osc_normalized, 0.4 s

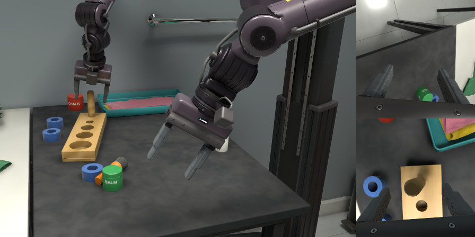R 431 -460 107, -4 -35 -94, -83 54 -16, 80. L 589 156 161, 39 -30 -87, 70 -52 49, 70. Base. Camera 999 654 487, -61 -71 -35, -77 64 2

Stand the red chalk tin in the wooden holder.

[-0.102, -0.578, -0.073, -0.026, 0.159, -0.024, -0.46, 0.000, 0.000, 0.000, 0.000, 0.000, 0.000, -0.27, 0.000, 0.000, 0.000]
